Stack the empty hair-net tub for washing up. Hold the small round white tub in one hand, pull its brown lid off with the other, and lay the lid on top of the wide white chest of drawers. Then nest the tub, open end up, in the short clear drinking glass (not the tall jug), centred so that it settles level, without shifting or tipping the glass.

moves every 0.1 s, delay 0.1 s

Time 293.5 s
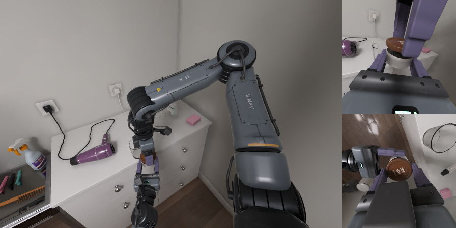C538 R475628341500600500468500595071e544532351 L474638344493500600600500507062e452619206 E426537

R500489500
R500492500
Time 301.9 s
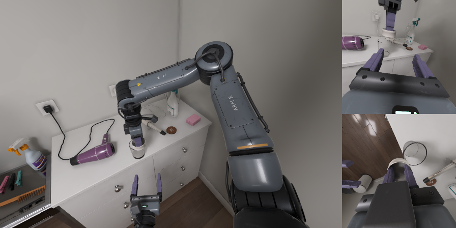C538 R457632365500600500467500594031e524535349 L476638323493500600600500507080e443619190 E426537

R484509523
R492510511
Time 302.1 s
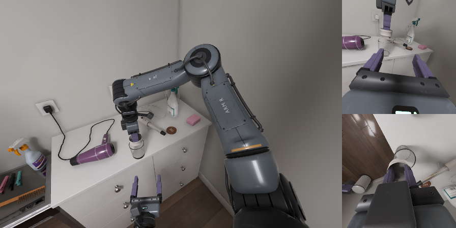C538 R452634372500600499467501594031e519536348 L476638323493500600600500507080e443619190 E426537

R498507503
R500502501
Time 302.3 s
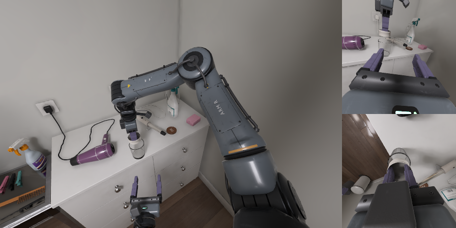C538 R451636373500600499467501595031e517537349 L476638323493500600600500507080e443619190 E426537

hold
hold
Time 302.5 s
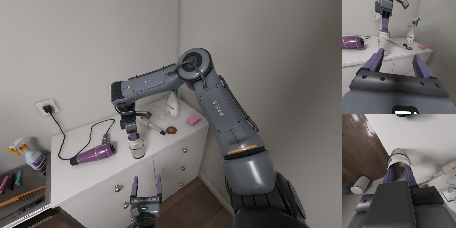C538 R451636373500600500467500595031e518537349 L476638323493500600600500507080e443619190 E426537

hold
hold
hold
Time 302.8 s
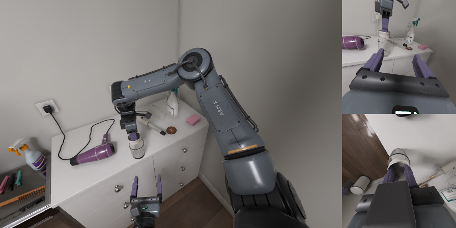C538 R451636373500600500467500595031e518537349 L476638323493500600600500507080e443619190 E426537

hold
R502506499
R504513499
